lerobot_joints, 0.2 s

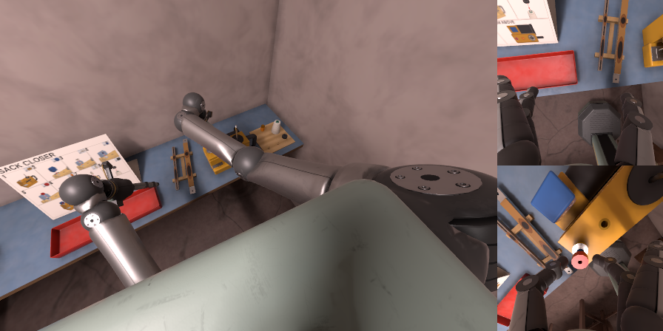R joints 48 -14 -26 46 67 -101 87, 654 -57 218, 1 0 -100, -60 -80 0, 37, tips 0 -28 145, 23 100 132, 0 27 146, -23 98 133. L joints 2 -7 11 121 -2 -99 75, 524 264 252, 40 -4 -92, -9 -100 1, 126, tips 0 75 145, 23 -101 130, 0 -74 147, -23 -102 130. Torso joints 931. Base. Camera 118 -27 842, 47 -22 -85, -41 -91 0
{"right_j1.pos": 48.2, "right_j2.pos": -14.1, "right_j3.pos": -26.0, "right_j4.pos": 45.9, "right_j5.pos": 67.4, "right_j6.pos": -100.8, "right_j7.pos": 87.2, "right_grip.pos": 30, "right_thumb_x.pos": 0.0, "right_thumb_y.pos": -28.1, "right_thumb_z.pos": 145.1, "right_index_x.pos": 23.0, "right_index_y.pos": 99.6, "right_index_z.pos": 131.9, "right_middle_x.pos": 0.0, "right_middle_y.pos": 27.0, "right_middle_z.pos": 146.4, "right_ring_x.pos": -23.0, "right_ring_y.pos": 97.7, "right_ring_z.pos": 133.5, "left_j1.pos": 2.4, "left_j2.pos": -7.2, "left_j3.pos": 10.6, "left_j4.pos": 121.3, "left_j5.pos": -2.3, "left_j6.pos": -99.5, "left_j7.pos": 75.1, "left_grip.pos": 100, "left_thumb_x.pos": 0.0, "left_thumb_y.pos": 75.0, "left_thumb_z.pos": 144.8, "left_index_x.pos": 23.0, "left_index_y.pos": -101.5, "left_index_z.pos": 130.3, "left_middle_x.pos": 0.0, "left_middle_y.pos": -73.9, "left_middle_z.pos": 146.9, "left_ring_x.pos": -23.0, "left_ring_y.pos": -101.8, "left_ring_z.pos": 130.0, "t1.pos": 931.0, "forward.pos": 0.0, "left.pos": 0.0, "turn_left.pos": 0.0}

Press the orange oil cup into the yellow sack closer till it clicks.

{"right_j1.pos": 48.6, "right_j2.pos": -13.9, "right_j3.pos": -26.8, "right_j4.pos": 46.1, "right_j5.pos": 67.8, "right_j6.pos": -101.7, "right_j7.pos": 87.2, "right_grip.pos": 30, "right_thumb_x.pos": 0.0, "right_thumb_y.pos": -28.0, "right_thumb_z.pos": 145.1, "right_index_x.pos": 23.0, "right_index_y.pos": 102.6, "right_index_z.pos": 128.9, "right_middle_x.pos": 0.0, "right_middle_y.pos": 27.4, "right_middle_z.pos": 146.2, "right_ring_x.pos": -23.0, "right_ring_y.pos": 102.2, "right_ring_z.pos": 128.7, "left_j1.pos": 2.4, "left_j2.pos": -7.2, "left_j3.pos": 10.6, "left_j4.pos": 121.3, "left_j5.pos": -2.3, "left_j6.pos": -99.5, "left_j7.pos": 75.1, "left_grip.pos": 100, "left_thumb_x.pos": 0.0, "left_thumb_y.pos": 75.4, "left_thumb_z.pos": 144.6, "left_index_x.pos": 23.0, "left_index_y.pos": -103.0, "left_index_z.pos": 128.8, "left_middle_x.pos": 0.0, "left_middle_y.pos": -73.5, "left_middle_z.pos": 147.1, "left_ring_x.pos": -23.0, "left_ring_y.pos": -102.6, "left_ring_z.pos": 129.5, "t1.pos": 931.0, "forward.pos": -0.2, "left.pos": 0.0, "turn_left.pos": 0.0}
